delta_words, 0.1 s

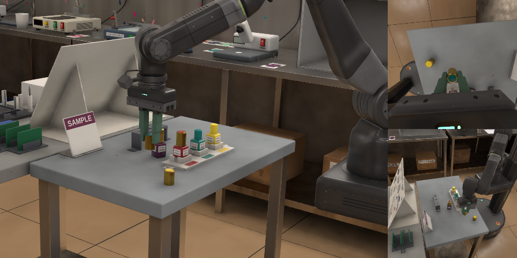R -86 435 1465, -1 100 0, -82 0 57, 24. Base. Camera 1330, 1 27 96, 100 -4 0

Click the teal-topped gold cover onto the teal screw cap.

R right 34 up 25 away 45 tipaway 0 close 23 B500500500
